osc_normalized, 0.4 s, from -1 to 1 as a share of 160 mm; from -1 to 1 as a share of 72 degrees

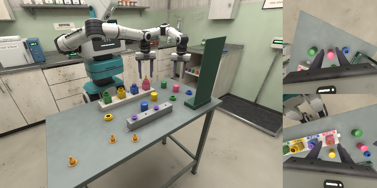R 359 148 141, 1 0 -100, 49 87 0, 66. L 474 376 107, 0 0 -100, 91 42 0, 50. Base. Camera 1004 -438 485, -67 56 -49, 65 76 -3

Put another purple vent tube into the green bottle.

[0.264, -0.339, 0.244, -0.001, 0.002, 0.359, 0.22, 0.000, 0.000, 0.000, 0.000, 0.000, 0.000, 0.22, 0.000, 0.000, 0.000]
